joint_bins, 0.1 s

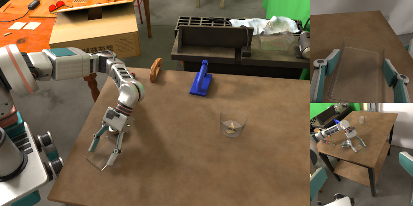R joints 104 39 -22 125 -99 101 -11, 388 -96 1274, 23 86 -46, 97 -24 5, 144. L joints -2 67 24 111 -91 92 -88, 484 399 861, 25 -75 -62, -95 -31 0, 89. Torso joints 179. Camera 1114 321 1712, -62 33 -71, 54 84 -8

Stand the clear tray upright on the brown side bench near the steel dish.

128 128 128 128 128 128 128 255 128 128 128 128 128 128 128 213 128
